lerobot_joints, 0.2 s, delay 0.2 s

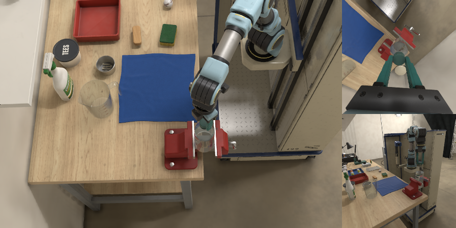R joints 45 15 17 85 -4 81 26, 581 -393 283, 0 0 -100, 81 59 0, 33. Torso joints 644. Camera 1110 -425 1612, -39 -6 -92, 1 100 -6
{"j1.pos": 45.4, "j2.pos": 14.7, "j3.pos": 17.2, "j4.pos": 84.9, "j5.pos": -4.4, "j6.pos": 81.1, "j7.pos": 26.0, "grip.pos": 42, "t1.pos": 643.7}

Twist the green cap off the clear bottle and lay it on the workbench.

{"j1.pos": 50.2, "j2.pos": 15.1, "j3.pos": 23.4, "j4.pos": 84.7, "j5.pos": -6.0, "j6.pos": 81.4, "j7.pos": -21.6, "grip.pos": 0, "t1.pos": 643.8}
